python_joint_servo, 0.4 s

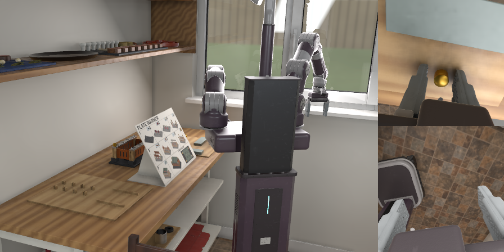R joints 47 13 16 107 0 44 -47, 304 -452 235, 0 0 -100, 0 -100 0, 94. L joints -14 56 19 71 0 34 74, 523 75 25, 0 0 -100, 86 -50 0, 35. Torso joints 731. Base. Camera -1657 614 717, 95 -17 -26, -17 -98 2
right.servo_j([0.826, 0.231, 0.280, 1.863, 0.000, 0.768, -0.826])
right.gripper.move(0.094)
left.servo_j([-0.240, 0.969, 0.328, 1.246, -0.003, 0.596, 1.286])
left.gripper.move(0.035)
torso.move(0.731)
base.move(0.000, 0.000, 0.000)

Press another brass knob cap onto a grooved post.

left.servo_j([-0.241, 0.973, 0.327, 1.243, -0.004, 0.598, 1.288])
left.gripper.move(0.000)
base.move(0.000, 0.000, -0.001)
